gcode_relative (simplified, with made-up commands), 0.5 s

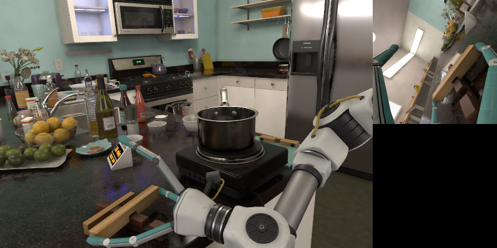R 583 196 96, 94 34 6, 6 2 -100, 175, tips 0 -108 192, 100 58 189, -99 57 190. Base. Camera 100 392 371, 76 -58 -28, -62 -79 -5

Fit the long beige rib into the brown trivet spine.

G91 G1 X0.1 Y-0.8 Z-6.4
